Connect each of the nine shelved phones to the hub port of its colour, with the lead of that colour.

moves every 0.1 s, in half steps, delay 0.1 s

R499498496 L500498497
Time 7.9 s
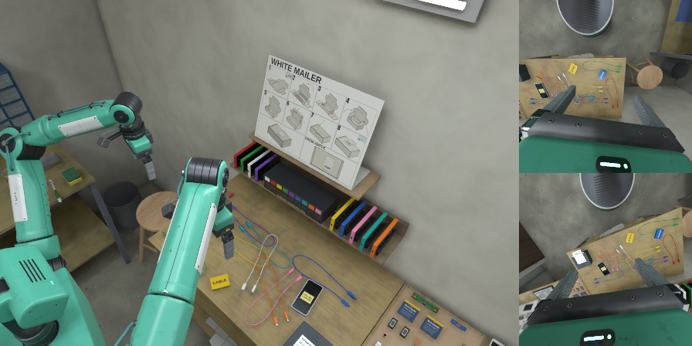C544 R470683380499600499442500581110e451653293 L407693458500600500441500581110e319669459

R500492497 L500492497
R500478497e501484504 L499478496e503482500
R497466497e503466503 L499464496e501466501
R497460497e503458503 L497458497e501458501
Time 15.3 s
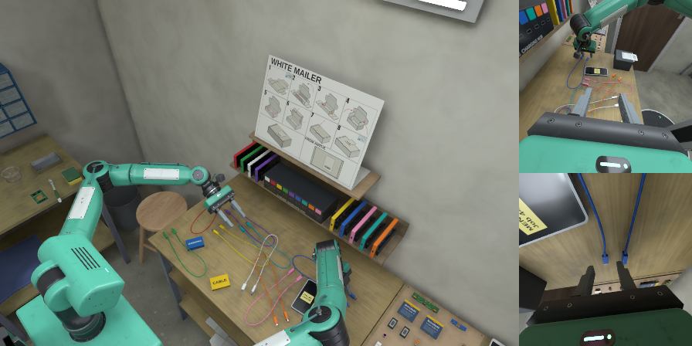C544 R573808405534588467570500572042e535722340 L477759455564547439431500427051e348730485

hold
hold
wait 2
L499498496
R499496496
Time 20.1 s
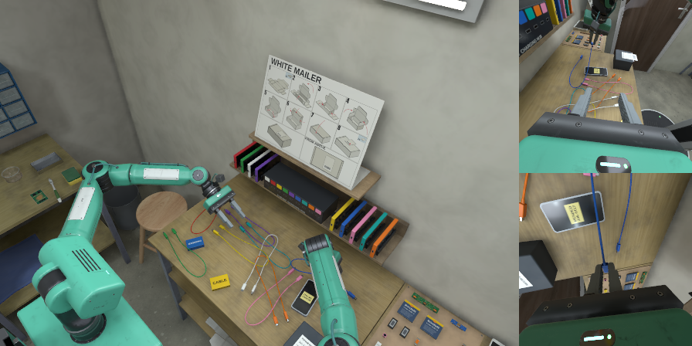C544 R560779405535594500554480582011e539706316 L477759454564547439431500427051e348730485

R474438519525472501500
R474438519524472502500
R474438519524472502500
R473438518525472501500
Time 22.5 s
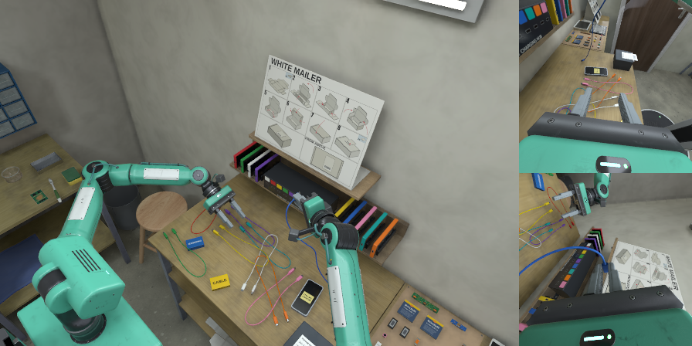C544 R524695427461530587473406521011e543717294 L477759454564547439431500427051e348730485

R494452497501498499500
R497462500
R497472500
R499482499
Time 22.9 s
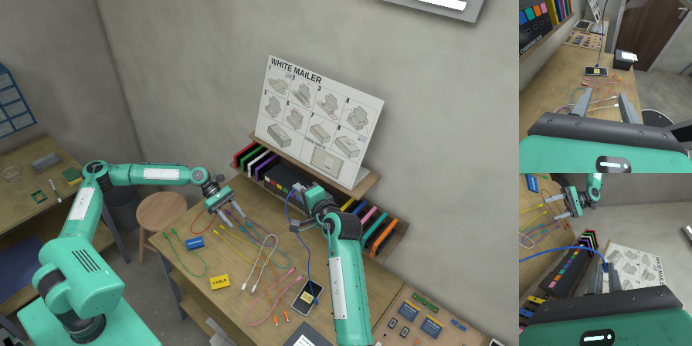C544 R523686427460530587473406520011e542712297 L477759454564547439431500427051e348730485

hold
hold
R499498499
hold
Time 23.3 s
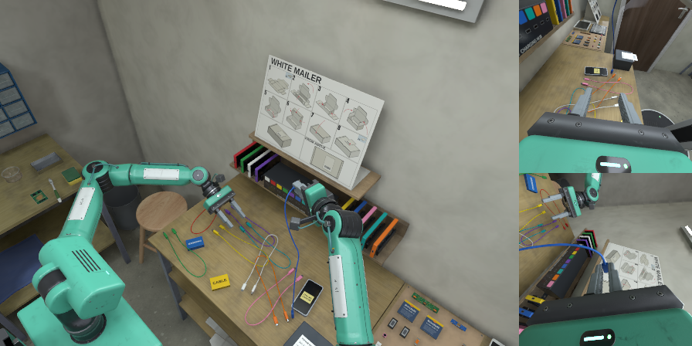C544 R523684427460530587473406520011e542711297 L477759454564547439431500427051e348730485

hold
hold
hold
hold
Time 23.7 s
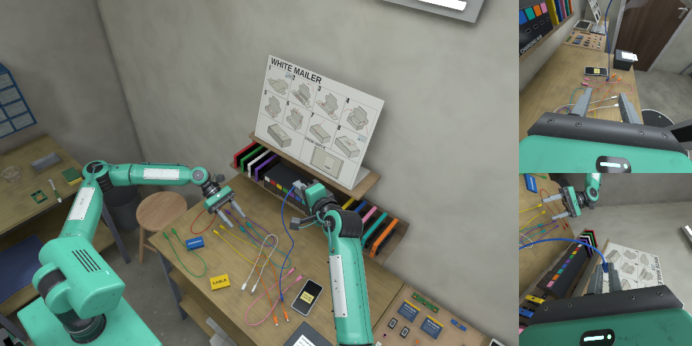C544 R523684427460530587473406520011e542711297 L477759454564547439431500427051e348730485

hold
hold
hold
hold
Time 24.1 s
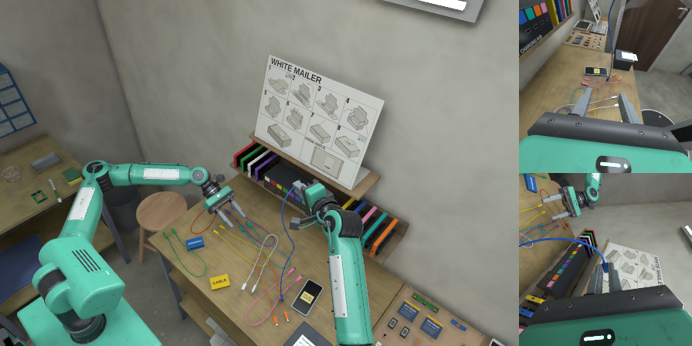C544 R523684427460530587473406520011e542711297 L477759454564547439431500427051e348730485

hold
hold
hold
hold
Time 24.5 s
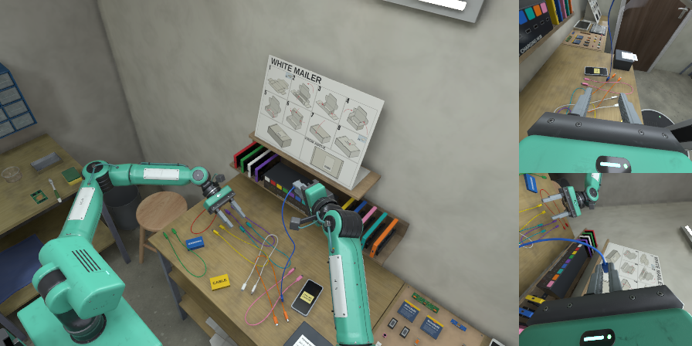C544 R523684427460530587473406520011e542711297 L477759454564547439431500427051e348730485

R497488497
R496474498
R497452500 L502500493
R497430500 L509504486
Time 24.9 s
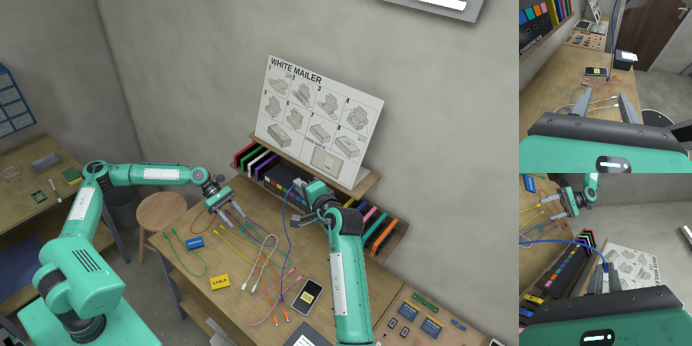C544 R523680427460530587473406520011e541710298 L477759454564547439431500427051e348730485

R497410500e485454528 L523510475
R496396498e481444535 L539516463
R497396497e478446538 L548522452
R499406499e478452538 L554524446
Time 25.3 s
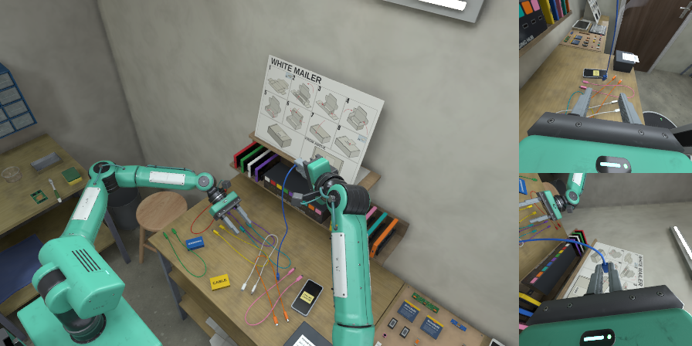C544 R523660427460530586473406520011e538700304 L484762448564547439431500427051e354730485

R499426499e481462532 L545520455
R499448499e485474522 L532514467
R496472498 L516506482
hold
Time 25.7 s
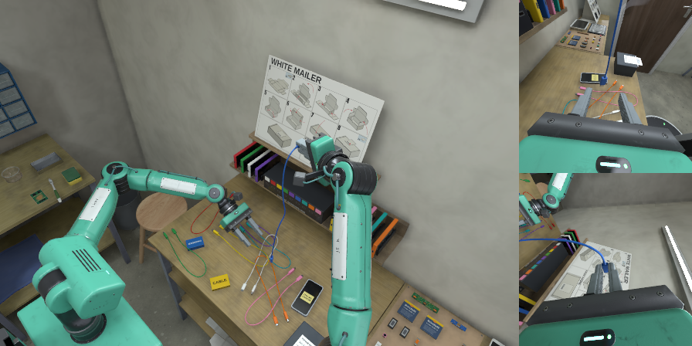C544 R523646427460530587473406520011e534691310 L493767439564547439431500427051e365731485

hold
hold
hold
hold
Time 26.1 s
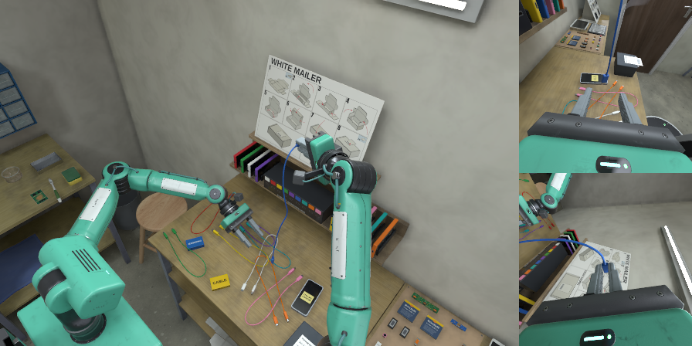C544 R523646427460530587473406520011e534690310 L493767439564547439431500427051e366731485

hold
hold
L497496500
hold
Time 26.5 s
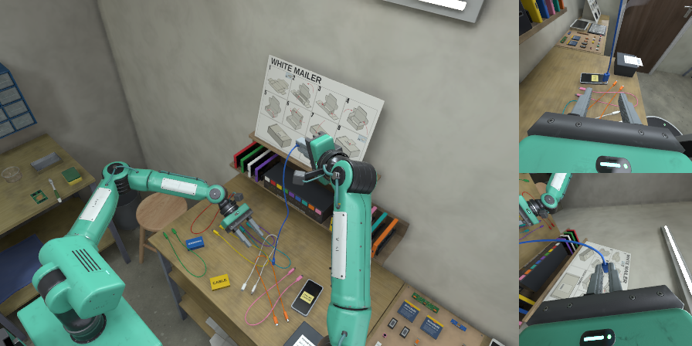C544 R523646427460530587473406520011e534691310 L493767439564547439431500427051e366731485

hold
hold
hold
hold
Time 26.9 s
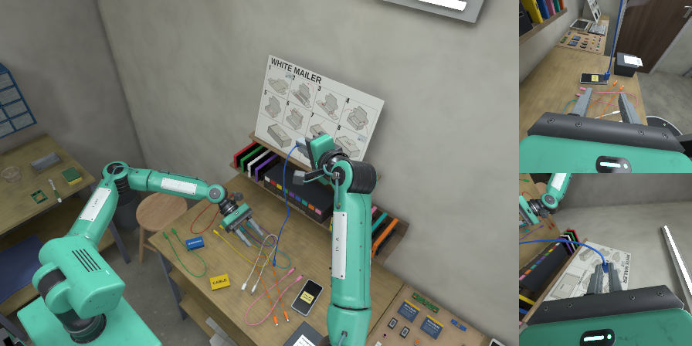C544 R523646427460530587473406520011e534691310 L493766439564547439431500427051e365731485

hold
hold
hold
hold
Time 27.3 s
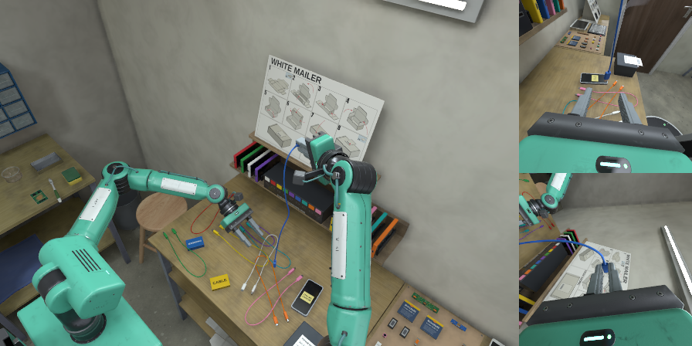C544 R523646427460530587473406520011e534691310 L493766439564547439431500427051e365731485

hold
hold
hold
hold
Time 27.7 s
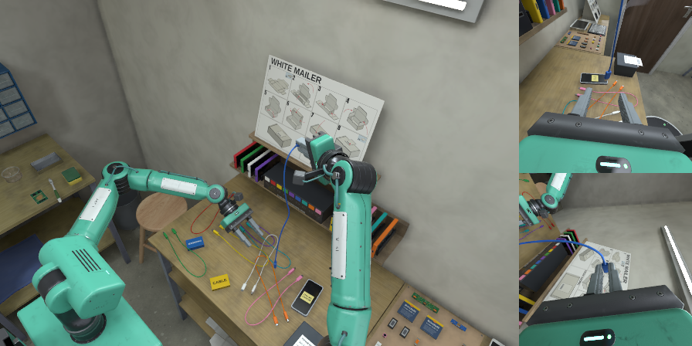C544 R523646427460530587473406520011e534691310 L493766439564547439431500427051e366731485

hold
hold
hold
hold
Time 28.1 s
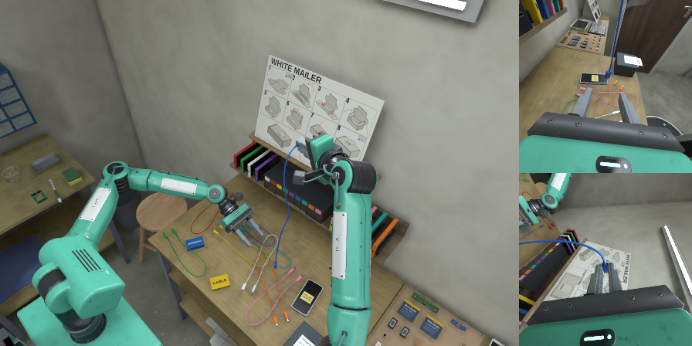C544 R523646427460530587473406520011e534691310 L493766439564547439431500427051e366731485

hold
hold
hold
hold
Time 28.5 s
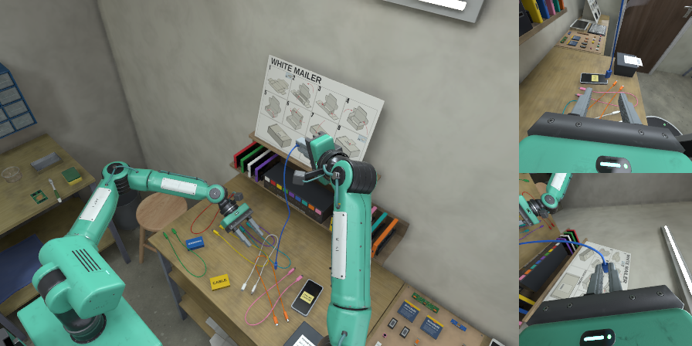C544 R523646427460530587473406520011e534691310 L493766439564547439431500427051e366731485

hold
hold
hold
L499500496500500500489
R496498501500494500500 L506504489501502499500
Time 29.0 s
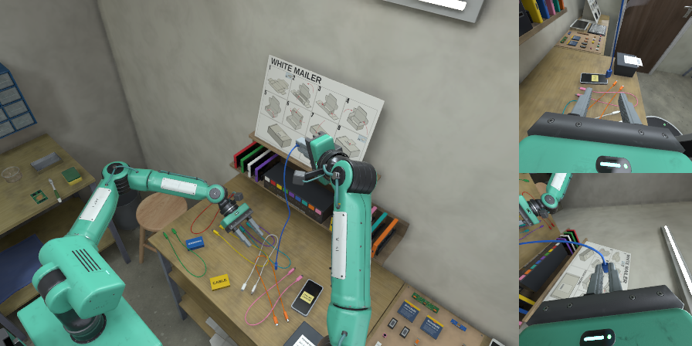C544 R523646427460530587473406520011e534691310 L493766439564547439431500427051e366731485

R493498504500488500500 L518508478501506499500
R491500508500480500500 L534516463504512499500
R491500511501472501500 L547524450506516497500
R493500510501474501500 L551526443506516497500
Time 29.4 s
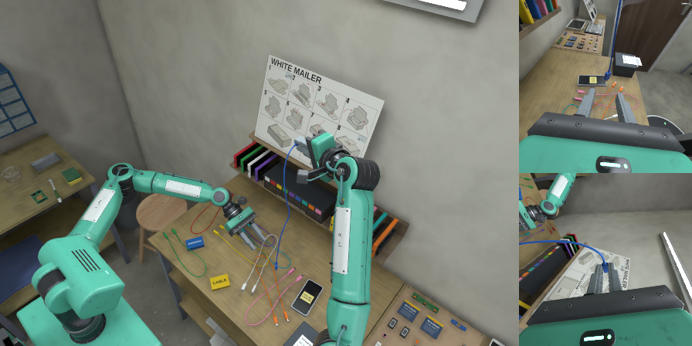C544 R522646428452530583471406517011e533691315 L497769434561548437428502431040e372733484

R491500505500480500500 L547524445506514497500e574512479
R492496500 L538516450504508499500
L528512460503504500500
L518508472
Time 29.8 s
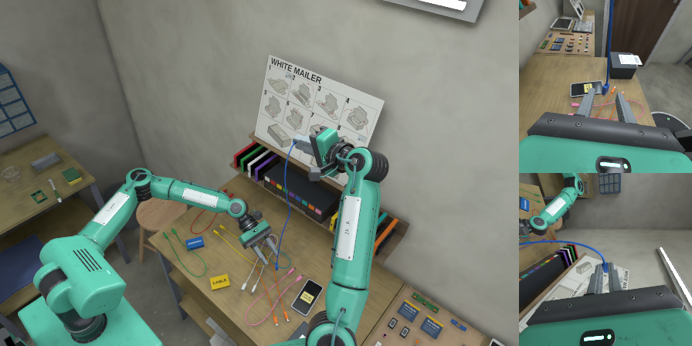C544 R521646430440529574469406512011e532692323 L508774423555549433421505439040e387735480

L510504485
L504500493
hold
L497498500
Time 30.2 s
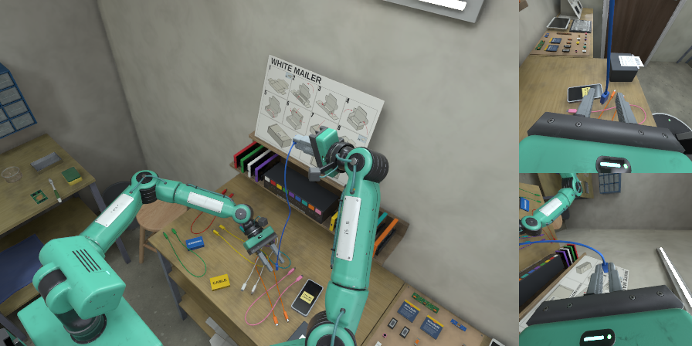C544 R521646430440529575469406512011e532692323 L512776418555550433421505440040e391736478

hold
hold
hold
hold
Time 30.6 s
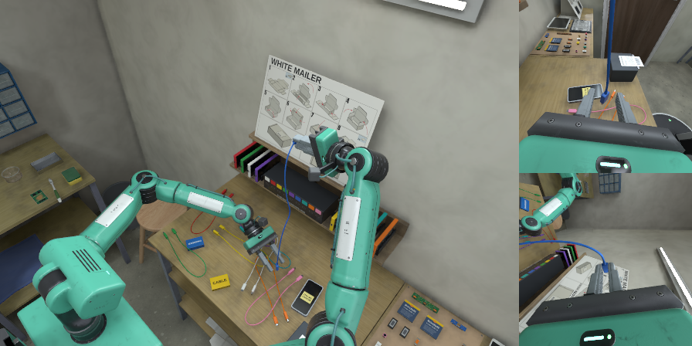C544 R521646430440529575469406512011e532692323 L512776418555550433421505440040e391736478

R496496501
hold
hold
hold
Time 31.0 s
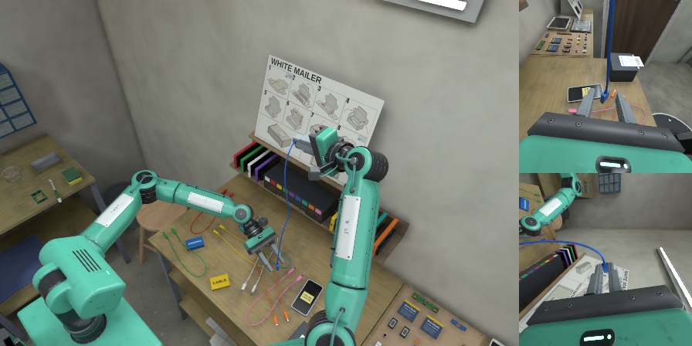C544 R521646430440529575469406512011e531692324 L512776418555550433421505440040e391736478

R497498497 L499498499500510500500
L500498497500520500460
L502500496500522500500
L500498497500518500500
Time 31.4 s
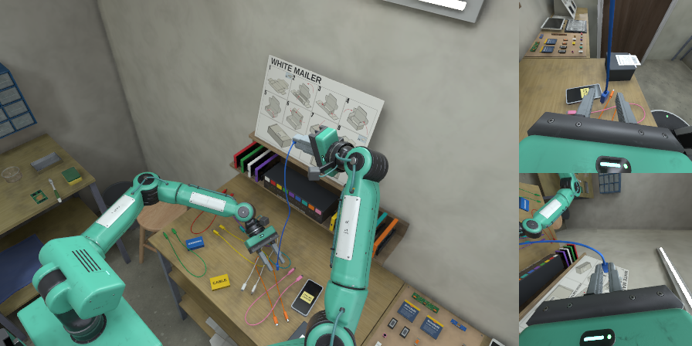C544 R521646430440529575469406512011e532692323 L512776418549550429416505446032e394738477

L499498499500510500500
hold
L496498498
hold
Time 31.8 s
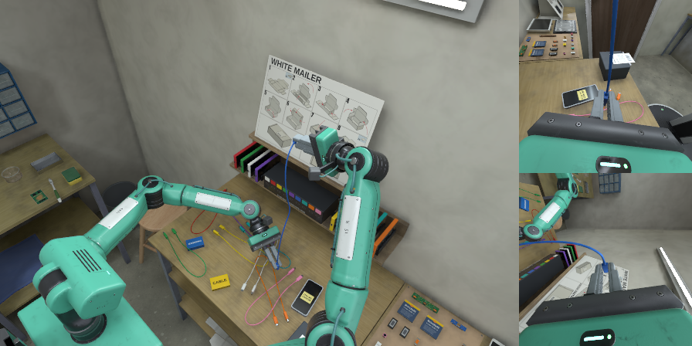C544 R521646430440529575469406512011e532692323 L512776418543550425412505453008e396740476

hold
hold
hold
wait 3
R499508499 L500496503503500497500
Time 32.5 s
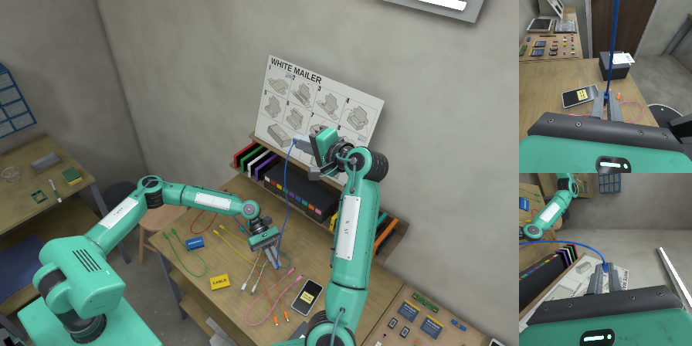C544 R521646430440529575469406512011e532692323 L512776418543550425412505453008e396740476

R503520497501502501500 L500494508506498492500
R509540495503504503500 L501490513510496485500
R514556492504506504500 L501486518515496481500e483488508
R520572492503506506500 L504482524519496476500
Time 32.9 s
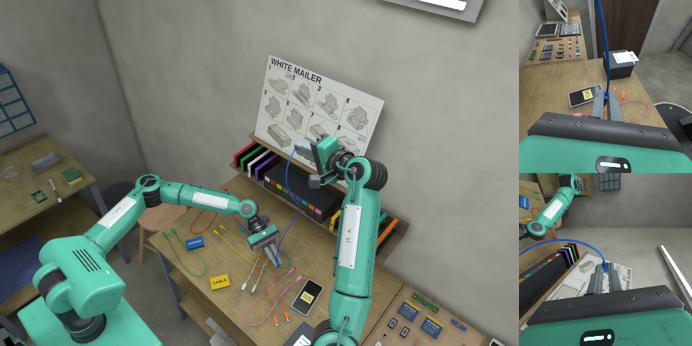C544 R522653430441527576471405512011e534696320 L512775420549550429414515452008e395740477

R523580492504508507500e527556455 L505480528522494471500
R523584492504508507500 L506478530521494469500
R521584491504508507500 L503476530521494469500
R523586492504508507500 L503478530522494471500
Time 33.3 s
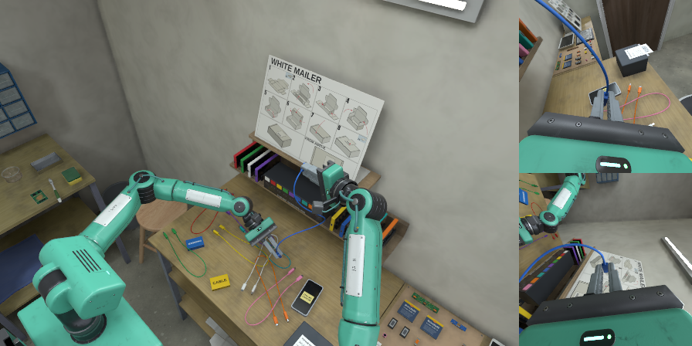C544 R528671428445522581477403510011e540709310 L514770427562549439422541453008e389737479

R524584491504508507500 L503478530522494471500
R524584491504508507500 L505478528522494471500
R523584492503508506500e507552466 L503476530521494469500e480500508
R523584492504508504500e504550466 L503476530521494469500e481500507
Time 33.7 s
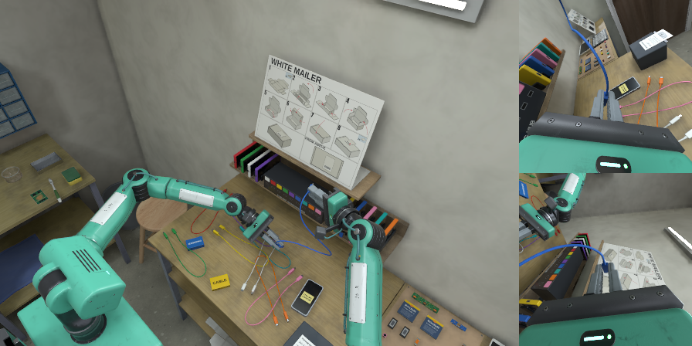C544 R534690426449516585483402508011e544723300 L515766434575543450436565459008e383736481

R521584491505510506500e502552468 L502476528523494470500e480508505
R523586492504510507500e499554470 L503476530522494471500e484514504
R523586492504508507500e498552474 L502474528521494469500
R523586492504508507500 L502476528521494469500
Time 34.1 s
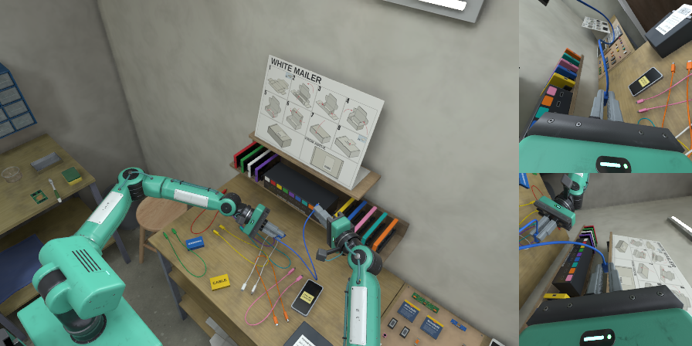C544 R540710425455510589489401506011e544734292 L517761440586532460455584470008e379736482

R523584492504508507500 L502474528522494471500
R524584491504508507500 L502474528522494471500
R523584492504508507500 L502474528521494469500
R523584495504510507500 L502474528521494469500
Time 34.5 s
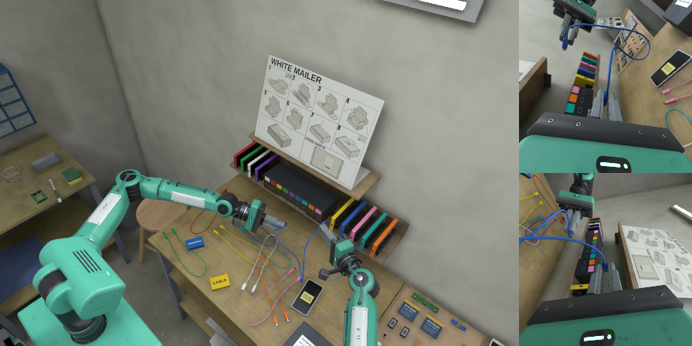C544 R546729423460505592495400503011e543746286 L518756447593518469476596484008e375739483

R524580496504510507500e486568497 L502474528521494472500
R527566502504508504500e484574512 L508478529518496475500
R529550511503506503500e485568528 L515482530513496482500
R529532522e492544538 L519490534507496487500
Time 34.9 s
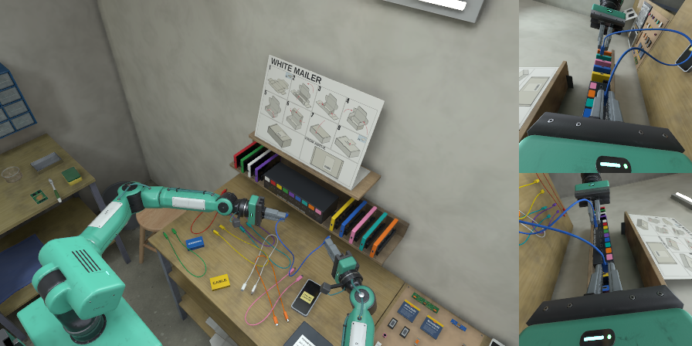C544 R552746423466500594499400500011e540760285 L520751454596504474496600498008e374754481

R526514525 L522492532
R521502522 L518498525500500497500
R514498517 L514496515
L505496506
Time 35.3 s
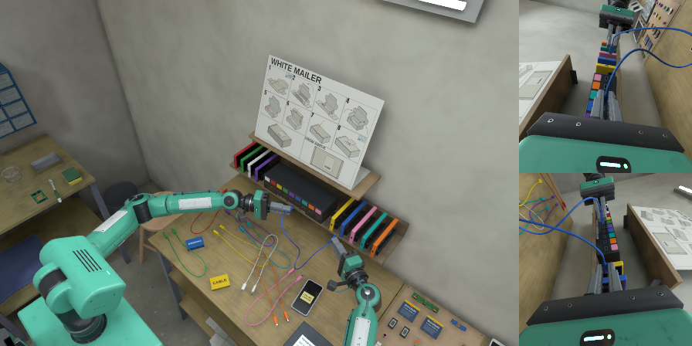C544 R558749428466500594500400500011e539766292 L525751461597500475500600500008e379766477

R499496501 L499496501
hold
hold
hold
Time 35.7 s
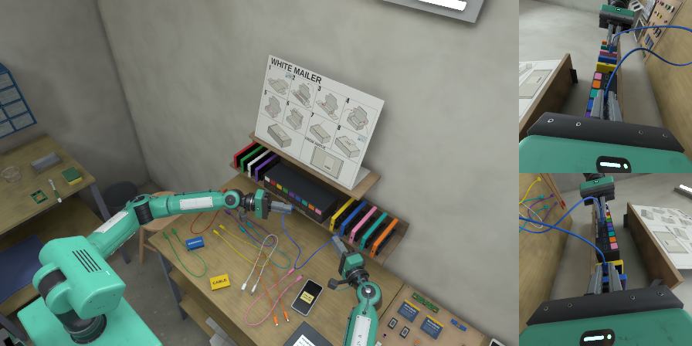C544 R559749429467500594500400500011e539766293 L525750461597500475500600500008e380767476

L507500507
L512502516
L511502514
L508500509
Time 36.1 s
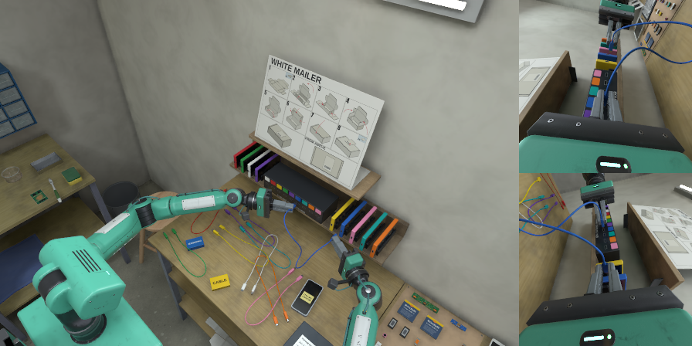C544 R559749429467500594500400500011e539766293 L527751463597500475500600500008e382769475

L504498502
L506498500
L509498497
L510498496
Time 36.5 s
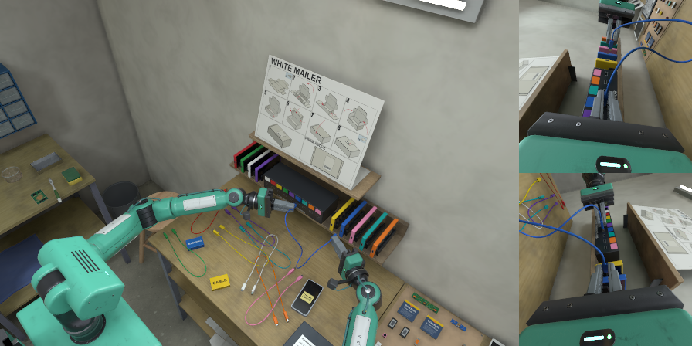C544 R558749429467500594499400500011e539766294 L528751463597500474500600500008e384770474

hold
hold
hold
L497502500
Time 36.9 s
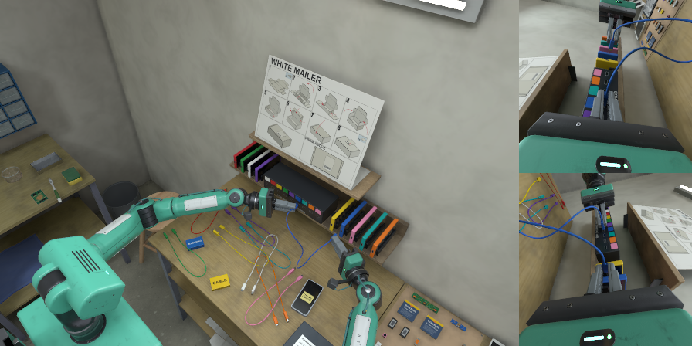C544 R558749429467500594500400500011e539766294 L529751464597500475500600500008e384769474

L493504504
L493502504
L494498503
L494494503
